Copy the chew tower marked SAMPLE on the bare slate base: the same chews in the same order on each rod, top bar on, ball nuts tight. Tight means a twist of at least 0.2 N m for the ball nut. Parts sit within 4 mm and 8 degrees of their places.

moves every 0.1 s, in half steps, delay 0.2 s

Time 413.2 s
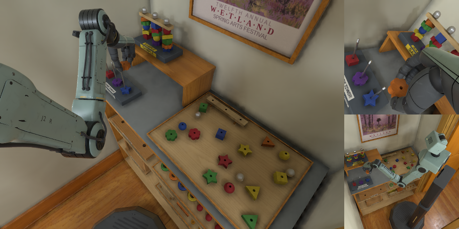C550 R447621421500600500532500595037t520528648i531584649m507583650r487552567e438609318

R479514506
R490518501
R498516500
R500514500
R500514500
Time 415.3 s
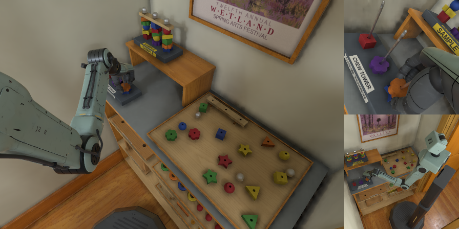C550 R441654423500600500532500595037t519528648i531584649m507583650r487552567e436613308

Rt501515497i498492499m501492498
Rt500505499i499497499m500497499
Rt500499500i500501500m500501500
hold
Ri500501500m500501500
Rt500499500m500501500
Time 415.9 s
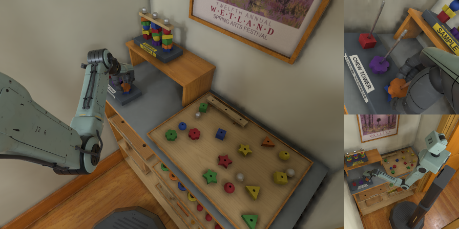C550 R441654423500600500532500595040t519526648i532585649m507584650r487552567e436613308

Rt500497500i499503500m500503500
Rt500494500i499507500m501508500r500499504
Ri499508500m501509499r500497507
Rt500497500i500504500m501505499r500497509
Ri500499500m501500500r500498507
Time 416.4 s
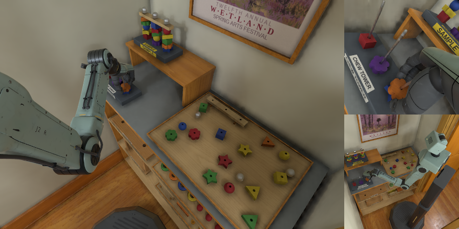C550 R441654423500600500532500595050t519522648i531591650m507590650r487551569e436613308

Rr500500505
R500496500r500500503
R500478500t501500500r500500502
R500454500
R500426500
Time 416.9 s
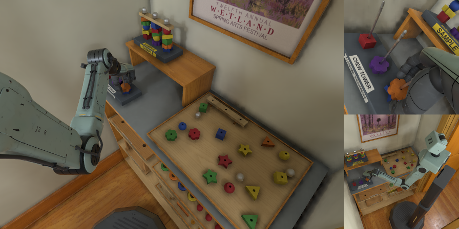C550 R441653423500600500532500595053t519520648i531592650m508592650r487548579e436613308

R502410500
R506400499498502500500
R517402492
R545424477498504500500
R573454460498506500500
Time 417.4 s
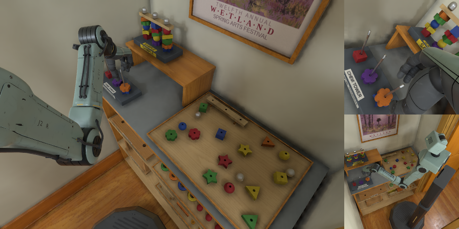C550 R443628422500600501533500594053t520520648i531592650m508592650r487548579e437610315

R590478452500508500500
R594492451500508500500
R595502449498508500500
R594504451498510500500
R592506450498510500500
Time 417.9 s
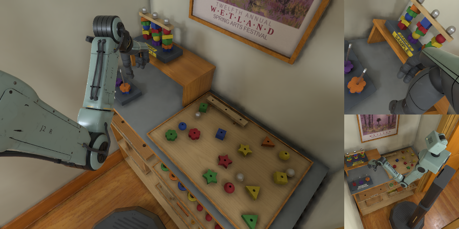C550 R464621411500600501538499592053t520520648i531592650m508592650r487548579e441612311

R592506450500508500500
R592510450500508498500
R592514450498510498500
R592516450498510500500
R592518452500508500500
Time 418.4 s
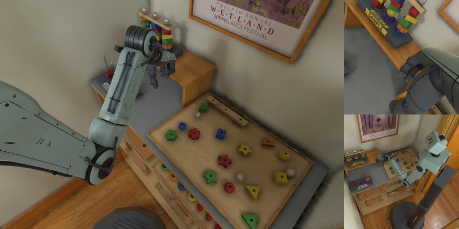C550 R490623397499600501546500589053t520520648i531592650m508592650r487548579e447613304

R592518452500508498500
R592518450498510498500
R592520450498510498500
R592520452500508498500
R590520452500508498500
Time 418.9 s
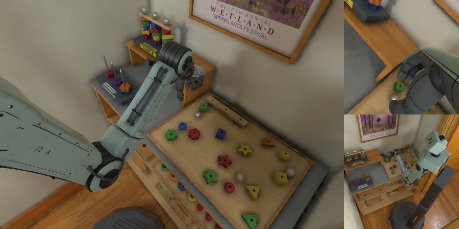C550 R518629382499600500554500584053t520520648i531592650m508592650r487548579e453613300

R590520450500510498500
R590520450498510498500
R590518452498508498500
R590520450500508498500
R592520450500510498500
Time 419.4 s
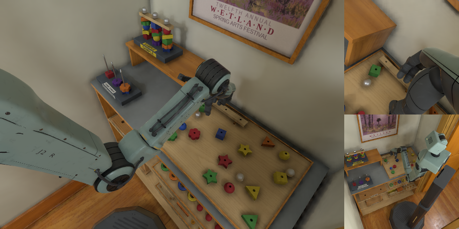C550 R541634369499600500560500580053t520520648i531592650m508592650r487548579e460612299

R592520452500510500500
R592518452500508498500
R590518450498508498500
R590518452498510498500
R592518452500510498500
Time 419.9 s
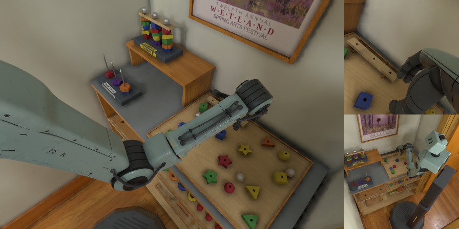C550 R569640354499600500567501574053t520520648i531592650m508592650r487548579e476606298

R592520452500508498500
R590520452500508498500
R590518452500508498500
R586516456498508498500
R575518460498508498500
